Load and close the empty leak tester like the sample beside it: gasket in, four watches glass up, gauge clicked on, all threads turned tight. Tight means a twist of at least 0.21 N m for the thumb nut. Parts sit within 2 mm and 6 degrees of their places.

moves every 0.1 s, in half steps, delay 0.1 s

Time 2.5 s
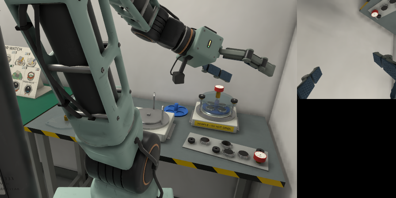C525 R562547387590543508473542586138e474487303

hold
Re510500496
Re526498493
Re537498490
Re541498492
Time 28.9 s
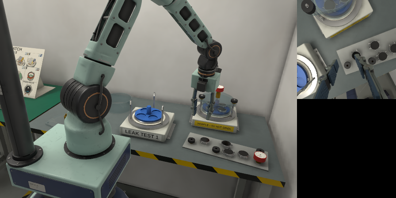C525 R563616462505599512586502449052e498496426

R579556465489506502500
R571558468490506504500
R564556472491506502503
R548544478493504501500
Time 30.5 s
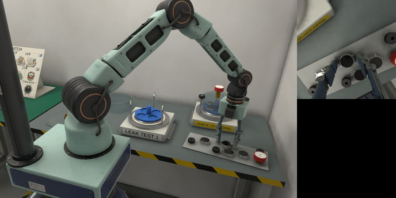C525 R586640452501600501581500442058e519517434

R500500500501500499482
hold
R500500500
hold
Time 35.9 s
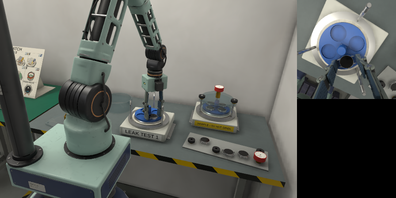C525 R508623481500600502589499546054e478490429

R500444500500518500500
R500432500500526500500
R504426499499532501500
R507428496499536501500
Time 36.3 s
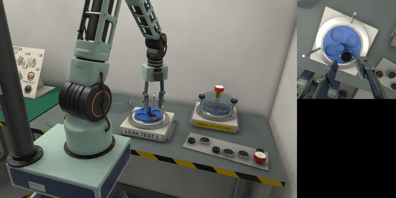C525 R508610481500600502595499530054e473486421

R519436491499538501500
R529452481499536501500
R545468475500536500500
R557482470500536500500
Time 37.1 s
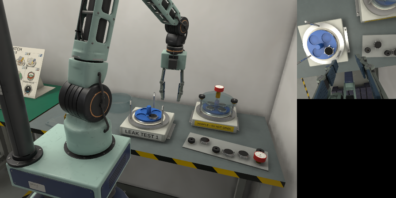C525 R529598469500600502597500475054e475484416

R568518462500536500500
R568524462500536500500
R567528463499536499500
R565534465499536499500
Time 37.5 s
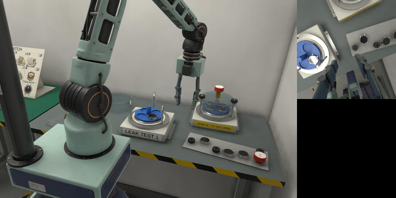C525 R544603461500600502586501450054e482487420

R564540466500536497500
R559544467500536497500
R561546466499536499500
R561548466500536500500
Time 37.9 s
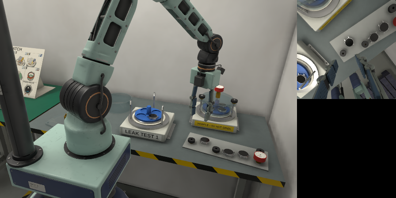C525 R557612453501600501569500428054e492493425

R561548466501536499500
R559546467500536497500
R559546467499536499500
R561546466499536499500e549542521
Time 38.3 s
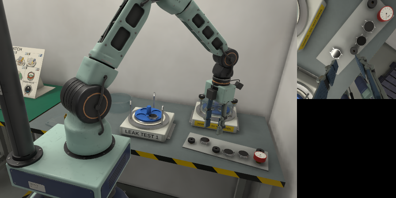C525 R571623446501600501547500412054e503500429

R561546466501536499500e546544518
R557544470501534499500e545544510
R545536475499528499500e537534504
R533526480499520499500e527526503
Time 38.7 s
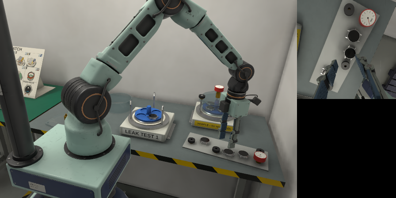C525 R583632439500600501524500403054e513510431

R519512491500510497500
R506504497
hold
R500500500500500500500
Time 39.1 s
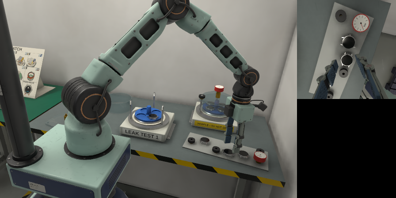C525 R585633438501600501519500402054e514512432

hold
hold
R500514500500502500500
R500526500500504500500
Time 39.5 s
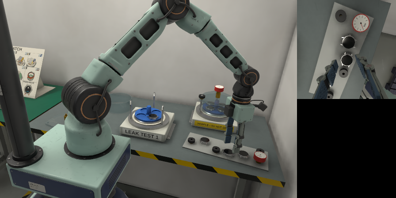C525 R585635438501600501518500402054e515512432

R501530501500504500500
R500526500
R500518500
R500508500
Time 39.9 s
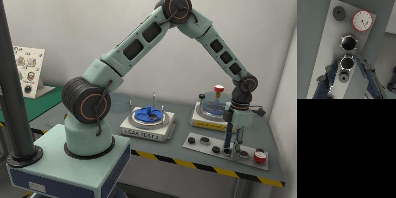C525 R585640438501600501517500401054e517515433

hold
R500500500500500500480
R500500500
hold
hold
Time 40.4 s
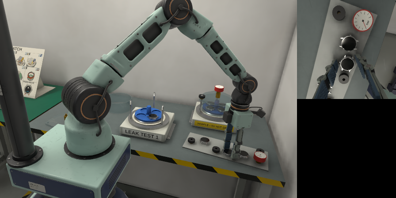C525 R585640438501600501517500401041e517515433

hold
hold
hold
R500500500500500500504
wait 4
R497480503
R491458505500498500500
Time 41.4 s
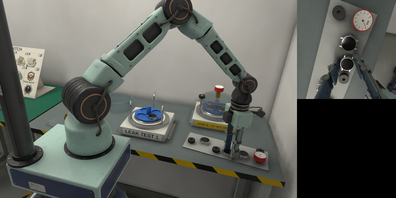C525 R585640438501600501517500401041e516514433

R477436516500494500500
R464424525500488500500
R455412533500486500500
R452408536499486501500
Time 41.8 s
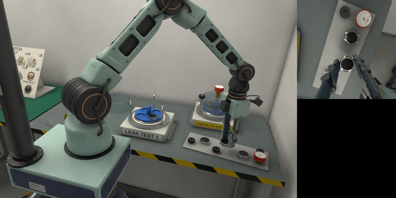C525 R578623443502600501524501403041e506504431

R450408535500484503500
R452412536500484503500
R446416539499484501500
R440422544499484501500
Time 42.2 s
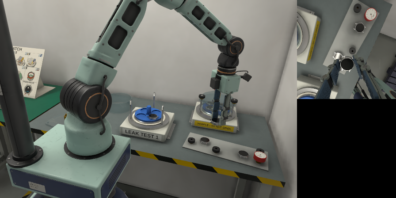C525 R567603451502600501535500407041e492494427

R433432548500484503500
R428442552500484503500
R422454557500484500500
R417462560500484500500
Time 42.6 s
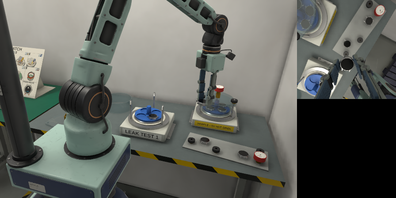C525 R551590462502600501547500412041e480488422

R414476563500484503500
R414486563500484503500
R412494564500484500500
R409498564500484500500
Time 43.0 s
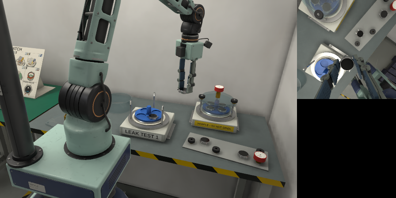C525 R535587474501600501556500417041e472485420

R412506564501484501500
R415516561500484503500
R417530560501482501500
R422542557501480501500
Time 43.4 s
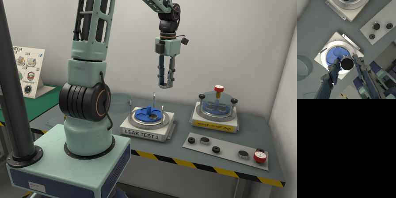C525 R516589488501600501566500424041e468486423

R433562548501480501500
R444580540500480500500
R462592529500482500500
R475594520501482501500
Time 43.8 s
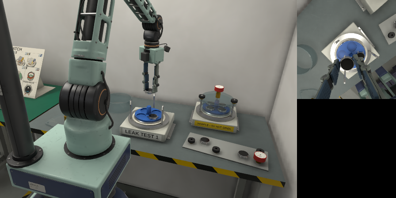C525 R502604499501600501576500435041e468490433

R487584509503486500500
R496564501503490500500
R497534500
R500510500
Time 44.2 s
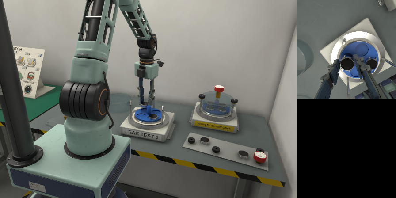C525 R499620501501600502582500443041e470494440

hold
hold
hold
R501508499
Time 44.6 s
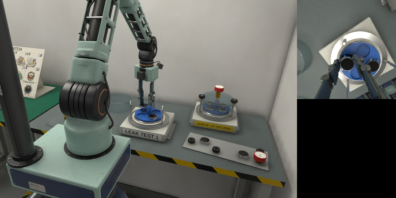C525 R499621501501600502582501443041e470494440

R503516497
R501516499
R501512501
R500512500
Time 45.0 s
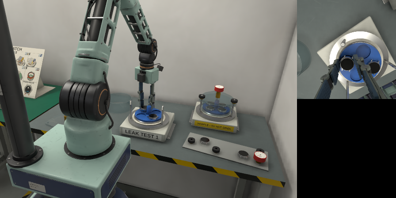C525 R500623500501600502582501443041e471495442

R500510500
R500506500
hold
hold
R500502500500500500510
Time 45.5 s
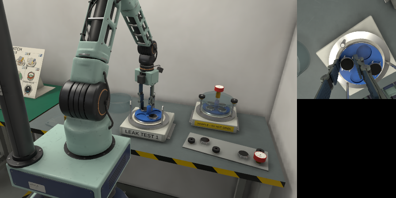C525 R500625500500600502582501443041e471496442

R500502500500500500507
hold
hold
hold
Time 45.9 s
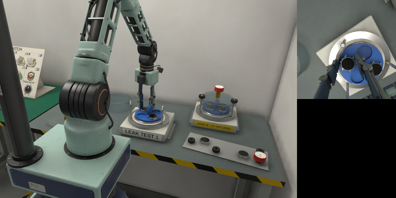C525 R500625501500600502582501443048e471496443

hold
R501482499500502500500
R501462499500504500500
R506440497500512500500
R514430492500522500503
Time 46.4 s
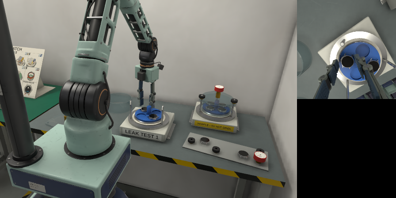C525 R500617500501600502579501439048e470493438

R541448473500528500500
R569474453500530500500
R586494443499530501500
R587500442499528501500
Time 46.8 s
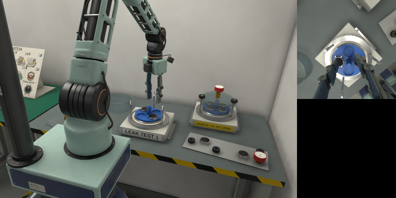C525 R513610491501600502564501423051e472490432

R587502442500528500500
R589504440499528499500
R587508442499528499500
R586510443500528500503
